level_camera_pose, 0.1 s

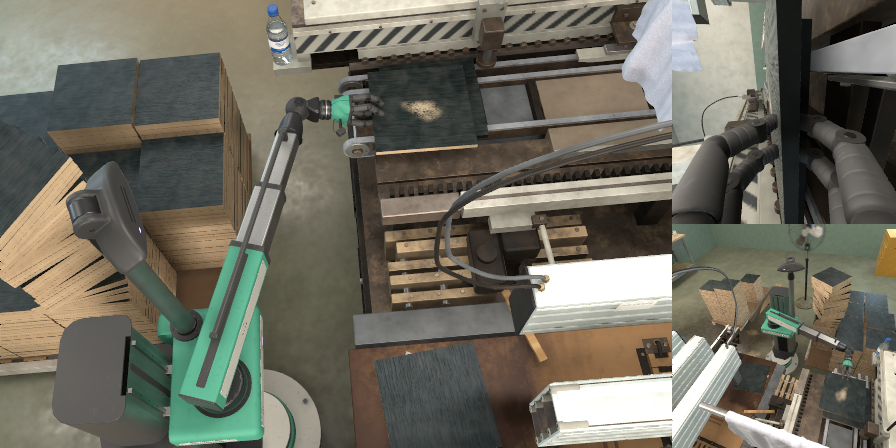R 22 1585 1172, 98 19 6, -19 98 -1, 8, tips 18 -11 145, 18 13 146, -18 13 146, -18 -11 145. Camera 1867, -6 89 45, 100 7 0
R505896543598519506481598499008t500500500i500500500m500500500r500500500

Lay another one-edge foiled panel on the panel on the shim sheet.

R506890543599508506492600500000t500526485i500460473m500461474r500537475
